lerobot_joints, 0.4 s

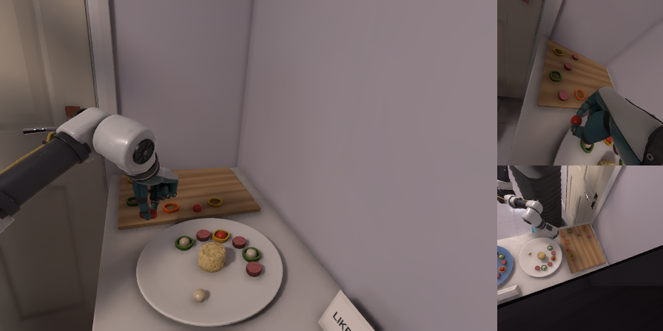R joints 7 29 110 44 -79 -19, 458 -301 78, 0 0 -100, 85 52 0, 8, tips 15 30 124, 15 63 125, 7 44 67, -10 41 60, -22 40 54. Torso joints 438. Base. Camera 157 -765 432, 75 53 -39, 61 -79 11
{"j1.pos": 6.9, "j2.pos": 29.2, "j3.pos": 109.8, "j4.pos": 44.4, "j5.pos": -78.9, "j6.pos": -19.4, "grip.pos": 8, "thumb_x.pos": 15.3, "thumb_y.pos": 30.4, "thumb_z.pos": 124.2, "index_x.pos": 15.3, "index_y.pos": 62.7, "index_z.pos": 125.2, "middle_x.pos": 6.7, "middle_y.pos": 43.8, "middle_z.pos": 66.7, "ring_x.pos": -10.2, "ring_y.pos": 40.8, "ring_z.pos": 59.9, "little_x.pos": -21.6, "little_y.pos": 40.3, "little_z.pos": 54.1, "t1.pos": 438.1, "forward.pos": 0.0, "left.pos": 0.0, "turn_left.pos": 0.0}

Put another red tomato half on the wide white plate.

{"j1.pos": -7.4, "j2.pos": 50.0, "j3.pos": 110.0, "j4.pos": 49.9, "j5.pos": -58.4, "j6.pos": -0.4, "grip.pos": 0, "thumb_x.pos": 15.1, "thumb_y.pos": 36.7, "thumb_z.pos": 122.4, "index_x.pos": 15.4, "index_y.pos": 57.1, "index_z.pos": 123.7, "middle_x.pos": 6.6, "middle_y.pos": 43.7, "middle_z.pos": 66.5, "ring_x.pos": -10.4, "ring_y.pos": 41.0, "ring_z.pos": 59.6, "little_x.pos": -21.2, "little_y.pos": 40.2, "little_z.pos": 54.1, "t1.pos": 438.1, "forward.pos": -0.1, "left.pos": 0.0, "turn_left.pos": 0.0}
